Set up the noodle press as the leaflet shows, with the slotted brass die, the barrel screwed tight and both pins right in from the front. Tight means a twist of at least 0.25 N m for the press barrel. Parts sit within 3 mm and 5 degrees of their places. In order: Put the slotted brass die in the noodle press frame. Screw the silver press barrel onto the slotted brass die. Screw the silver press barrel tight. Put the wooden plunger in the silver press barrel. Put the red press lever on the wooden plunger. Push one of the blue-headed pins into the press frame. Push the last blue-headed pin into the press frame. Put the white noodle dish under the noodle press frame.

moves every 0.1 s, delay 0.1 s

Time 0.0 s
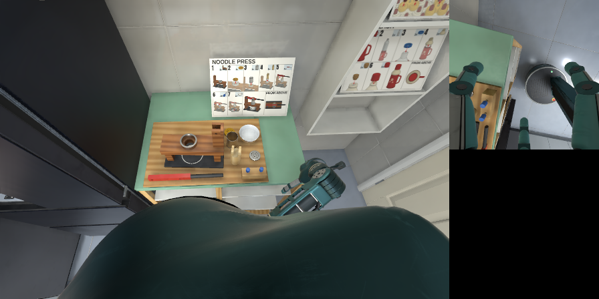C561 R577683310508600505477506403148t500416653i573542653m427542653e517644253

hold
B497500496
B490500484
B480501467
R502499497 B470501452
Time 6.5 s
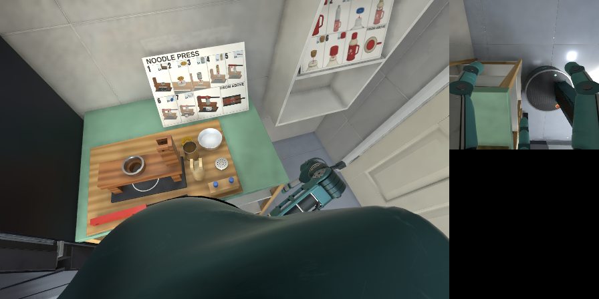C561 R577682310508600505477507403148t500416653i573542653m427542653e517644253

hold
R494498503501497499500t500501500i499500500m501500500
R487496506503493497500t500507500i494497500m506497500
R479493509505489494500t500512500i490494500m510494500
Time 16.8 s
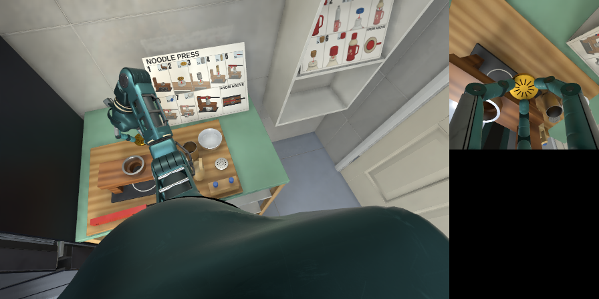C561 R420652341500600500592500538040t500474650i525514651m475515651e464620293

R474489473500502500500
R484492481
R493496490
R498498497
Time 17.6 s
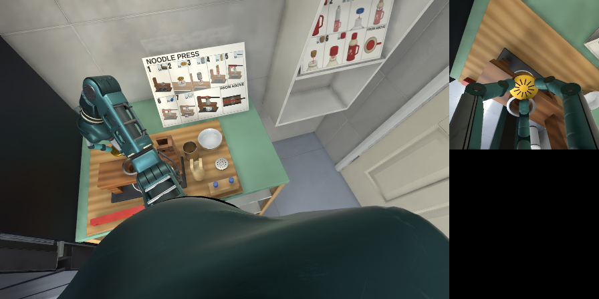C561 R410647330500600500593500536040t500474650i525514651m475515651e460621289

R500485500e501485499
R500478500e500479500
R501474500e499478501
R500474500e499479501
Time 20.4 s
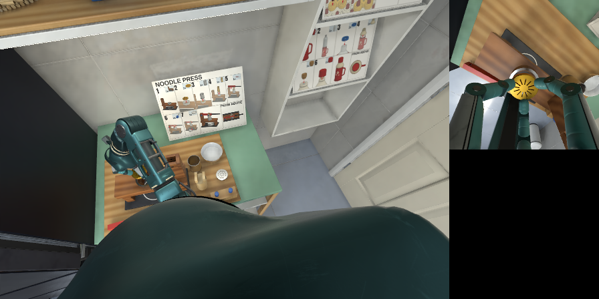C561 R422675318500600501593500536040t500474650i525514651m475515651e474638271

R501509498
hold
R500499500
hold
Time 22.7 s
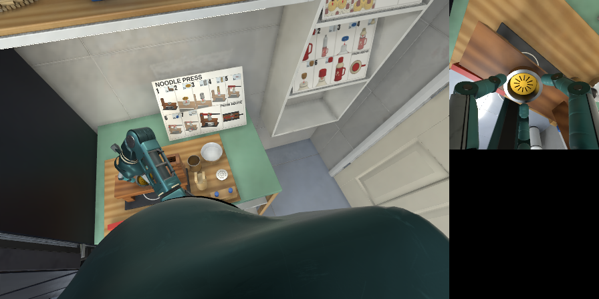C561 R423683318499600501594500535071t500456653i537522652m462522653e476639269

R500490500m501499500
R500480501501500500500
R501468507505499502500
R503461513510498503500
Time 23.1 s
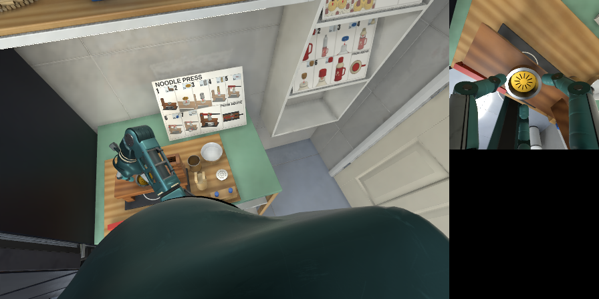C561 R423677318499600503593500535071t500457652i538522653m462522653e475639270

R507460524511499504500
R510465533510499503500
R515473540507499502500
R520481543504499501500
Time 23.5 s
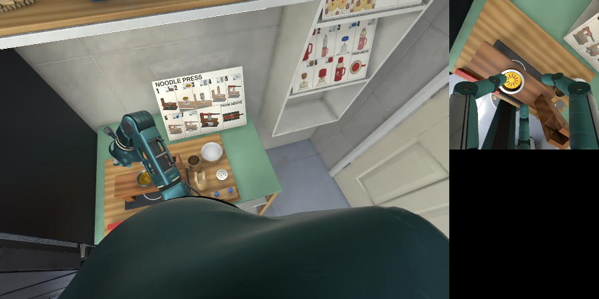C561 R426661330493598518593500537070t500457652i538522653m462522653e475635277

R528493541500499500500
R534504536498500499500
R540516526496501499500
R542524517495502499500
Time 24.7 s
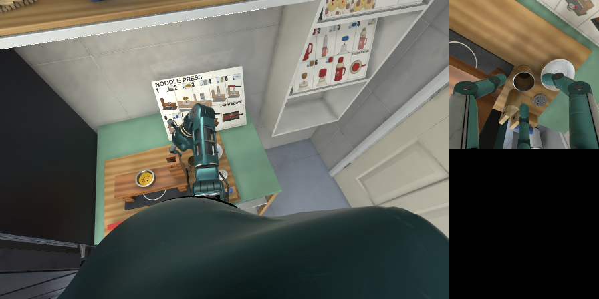C561 R466690345499600501598501522070t500457652i538522653m462522653e491635282

R502511497
hold
hold
hold
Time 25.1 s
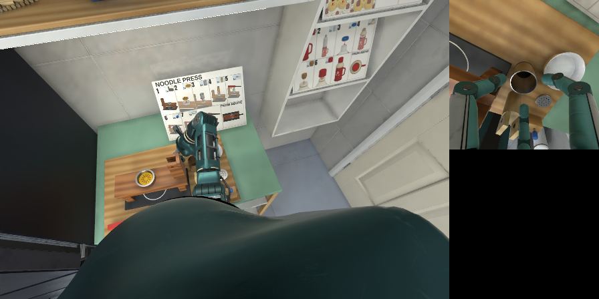C561 R467694344500600500598500519070t500457652i538522653m462522653e491636282

hold
R500507500t500499500m499500500
R499515500
R499518500
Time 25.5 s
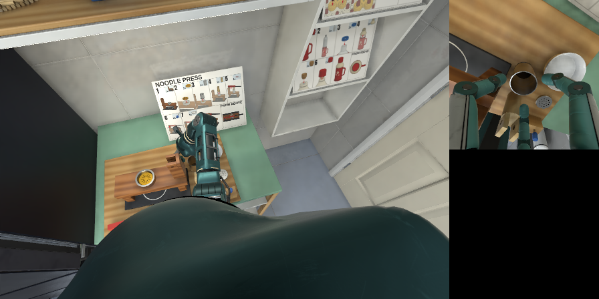C561 R467697344500600500598500519071t500456652i538522653m462522653e491636282

R500516501
R500513500
R500510500
R500506499
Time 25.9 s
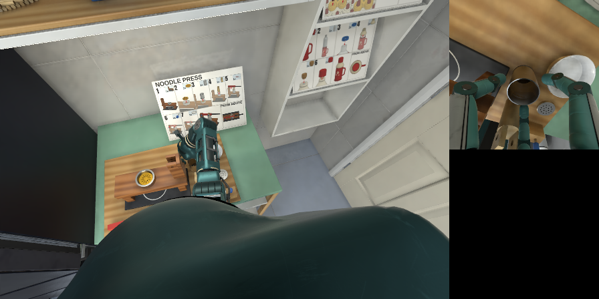C561 R467703344500600500598500519071t500456652i538522653m462522653e491635283

hold
hold
hold
Rt500505500i496497500m505497500
hold
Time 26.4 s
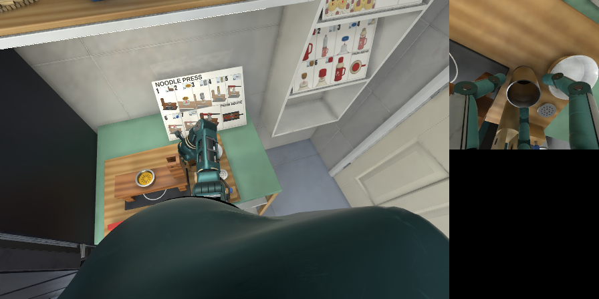C561 R467704344500600500598500519070t500457652i537521653m462522653e491635283

Rt500505500i496497500
Rt500505500i495497500m505497500
Rt500505500m505497500
Rt500505500i495497500m505497500
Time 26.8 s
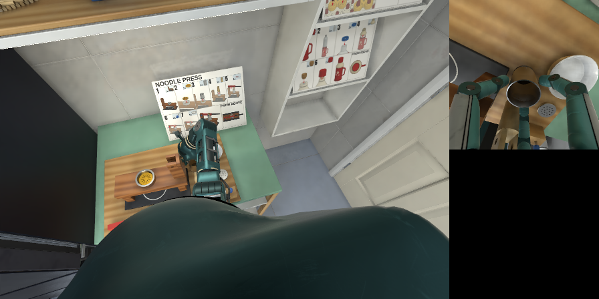C561 R467704344500600500598500519056t500464652i531518653m469518653e491635283

Rt500501500i495497500m505497500
Rt500499500i499500500m505497500
Rt500506498i493496497m507496497
Rt500517495i481489492m518489492
Rt500526490i471483485m528483484
Rt500526489i469482483m530482483
hold
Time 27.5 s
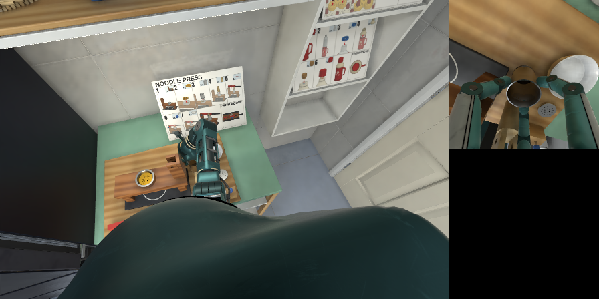C561 R467704344500600500598500519049t500466652i529517652m473516652e491635282

Rt500525490m529483484
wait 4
R500498501
hold
hold
hold
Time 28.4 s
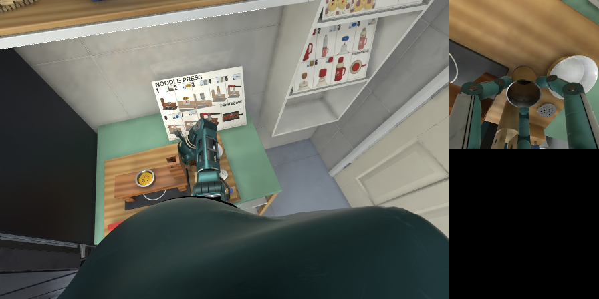C561 R467704344500600500598500519049t500466652i529516652m473516652e491635283

R500489500
R499478501
R495466507501498500500
R489458512501496499500
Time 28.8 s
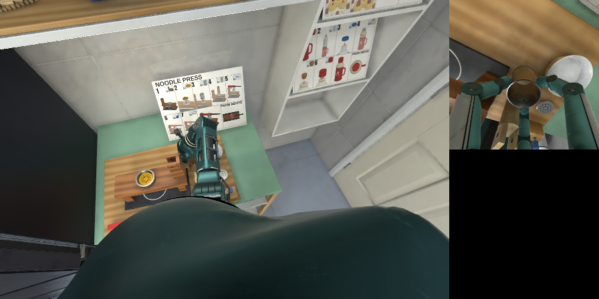C561 R466698345500600500598500519049t500466652i529516652m473516652e491635283

R478455514501496499500
R468458512500497499500i470481484
R462461507500497499500i470481484
R460463502501498499500i470481484
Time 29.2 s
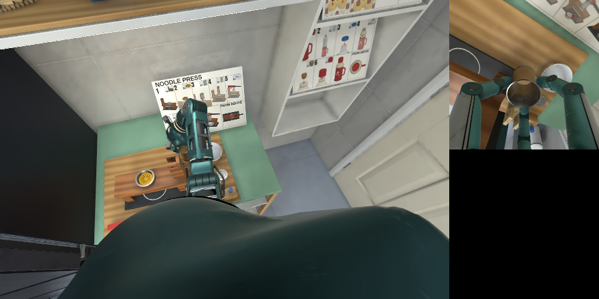C561 R456680350501600502597498525049t500466652i529516652m473516652e484629290

R459465495501498499500i470481484
R459468488i470481484
R461472479i470481484
R464479470i470481484
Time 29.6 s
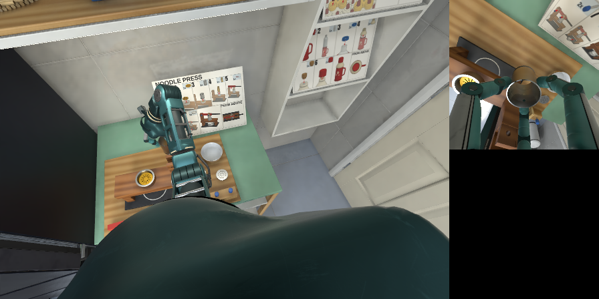C561 R439666347503600503596497527049t500466652i529516652m473516652e476627290

R469488460500500501500i470481484
R475495454i470481484
R482502452500500502500i470481484
R486507454499500502500i470481484
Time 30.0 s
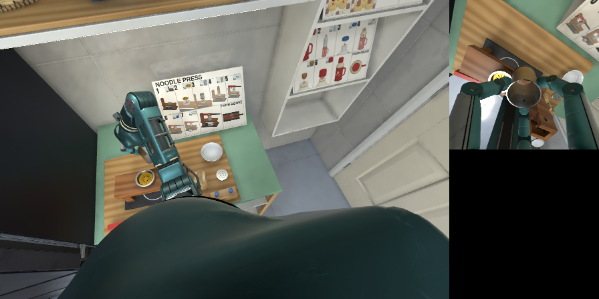C561 R427662330502600503596497527049t500466652i529516652m473516652e472633279

R492511466498501502500i470481484
R496511481498501501500i470481484
R499508492i470481484
R500503498499500500500i470480484
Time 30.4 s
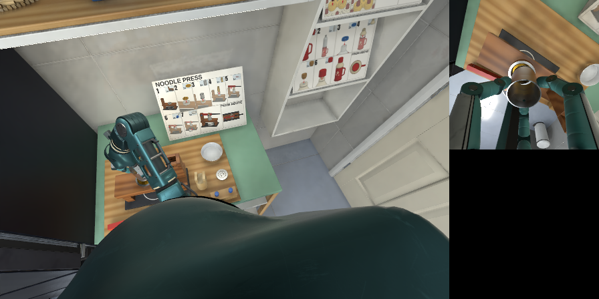C561 R423666317500600501597500526049t500466652i528516652m473516652e474638272

Ri470480484
Ri471480484
Ri471480484
R499501500i471480484
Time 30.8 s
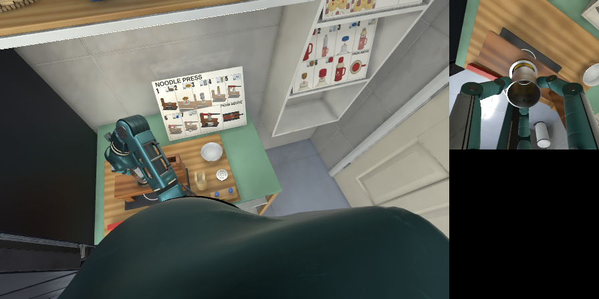C561 R424667317500600501597500526049t500466652i528516652m473516652e474638272

R499504500500501501500i471480484
R499505500i471480484
R500506500i471480484
R500506500i471480484
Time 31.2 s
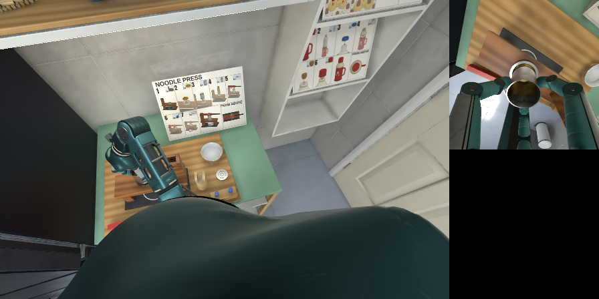C561 R423669317499600501597501525049t500466652i528516652m473516652e474638271

R501505499500503500500i471480484
R500502500500521500500i471480484
R500500500500541500500i471480484
R500500500500551500500i471480484
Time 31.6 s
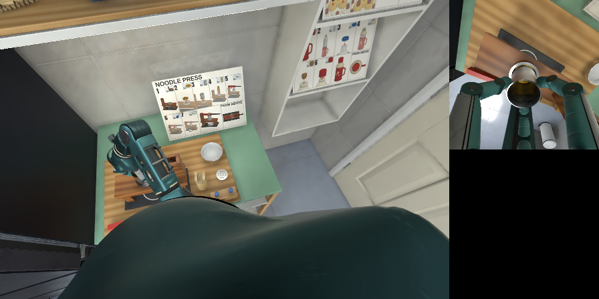C561 R423671317499600500600501505049t500466652i528516652m473516652e476640267

R500500500500549500500i471480484
R500500500500531500500i471480484
Ri471480484
R501499501i471480484
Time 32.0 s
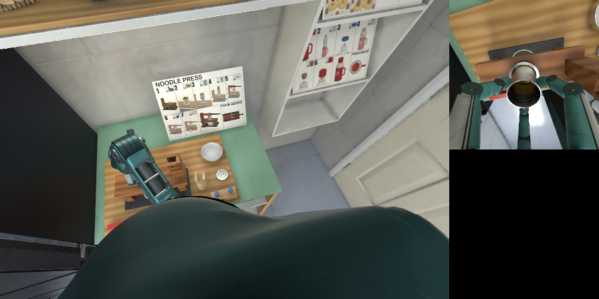C561 R423671317500600500587501451049t500466652i528516652m473516652e477642262

R501499501500500500500i471480484
Ri471480484
R501500502t500519493i478484489m522487489
R501499506t500507498i492494497m508495497
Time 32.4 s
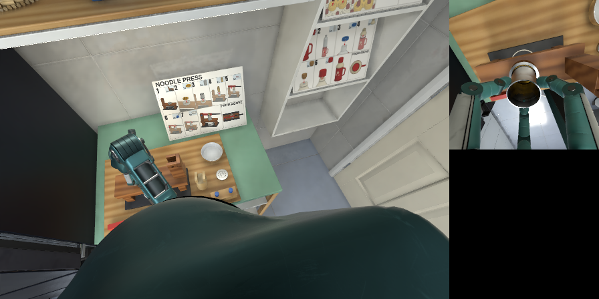C561 R423671317500600500587501451049t500466652i528516652m473516652e477642262

R500498512t500499500i501500500m499500500
R500496517t500499500
R499496520t500497500i502501500m502499499
R497497520t500496500i503502500m506497498
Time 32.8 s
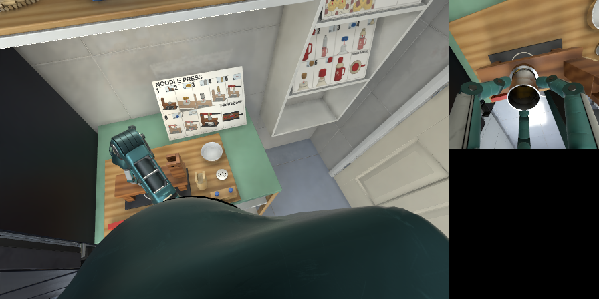C561 R423670322500600500587500451061t500465652i529517652m459524654e475640267

R495497520t500494500i506504500m507496498
R491497521501500500500t500489501i510506501m508496498
R487496523t500485501i514508501m508496498
R484496523t500482500i516509500m508496498
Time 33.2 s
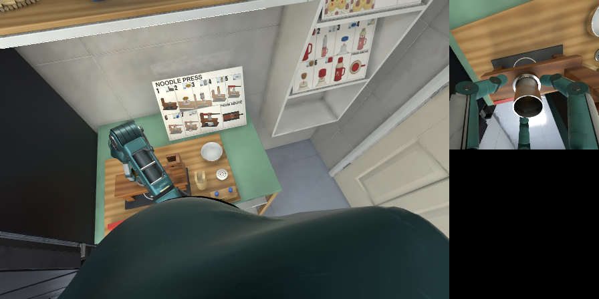C561 R419670328500600500587500451089t500453653i539522653m443533652e472637272

R485497523t500482500i516509500m507496500
R492497524500499500500t500482500i516509500m504498501
R500498523t500489500m502499501
R508499520m499500501
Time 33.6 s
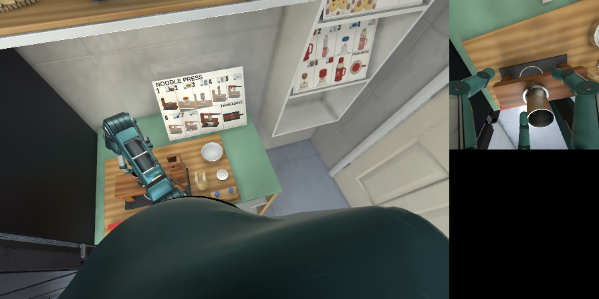C561 R415669335500600500587500451117t500431653i557533653m443533652e468633276

R515500517
R522501511m498501500
R527501505m496502500
R530502498m493504499
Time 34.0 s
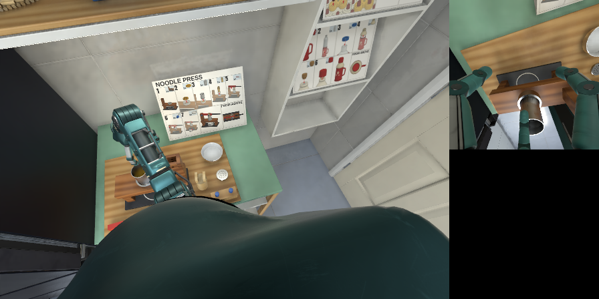C561 R422669341500600501587500450115t500431653i559534653m448530653e471632279

R528502490m490505499
R521502483m489507498
R513502479m488507498
R503502478m489506498
